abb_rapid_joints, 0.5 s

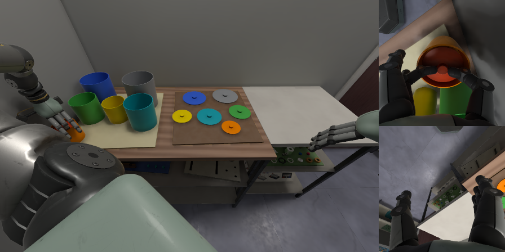R joints 135 19 -124 94 -71 41 68, 545 -128 235, 0 0 -100, 0 100 0, 126, tips 0 -75 145, 23 74 147, 0 74 147, -23 74 147. L joints 38 125 -77 80 -63 33 -26, 104 786 93, 1 -2 -100, -13 99 -2, 19, tips 0 20 128, 23 -78 145, 0 -16 131, -23 -77 145. Torso joints 654. Base. Head 40 45. Camera 115 55 563, 54 45 -71, 64 -77 0
T_ROB_R: MoveAbsJ [135.1,19.5,-124.0,93.8,-71.3,40.8,68.2], vmax, fine, tool0;
T_ROB_R: g_MoveTo 126.1;
T_ROB_R: Set_thumb [0.0,-75.3,145.1];
T_ROB_R: Set_index [23.0,73.6,146.7];
T_ROB_R: Set_middle [0.0,73.6,146.7];
T_ROB_R: Set_ring [-23.0,73.7,146.7];
T_ROB_L: MoveAbsJ [38.5,124.7,-76.6,79.8,-62.7,32.8,-25.8], vmax, fine, tool0;
T_ROB_L: g_MoveTo 18.7;
T_ROB_L: Set_thumb [0.0,20.4,128.3];
T_ROB_L: Set_index [23.0,-78.0,144.9];
T_ROB_L: Set_middle [0.0,-16.0,130.9];
T_ROB_L: Set_ring [-23.0,-77.1,144.8];
Set_torso [653.8];
Set_base [0.0,0.0,0.0];
Set_head [40.1,45.1];

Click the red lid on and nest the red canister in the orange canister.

T_ROB_R: MoveAbsJ [135.1,19.3,-124.0,93.7,-71.3,40.8,68.3], vmax, fine, tool0;
T_ROB_L: MoveAbsJ [38.4,124.5,-76.6,79.4,-62.7,32.9,-26.0], vmax, fine, tool0;
T_ROB_L: g_MoveTo 30.2;
T_ROB_L: Set_thumb [0.0,26.4,128.4];
T_ROB_L: Set_index [23.0,-81.0,143.9];
T_ROB_L: Set_middle [0.0,-21.2,129.8];
T_ROB_L: Set_ring [-23.0,-80.1,143.8];
Set_base [-0.1,-0.1,0.0];
Set_head [39.9,45.1];
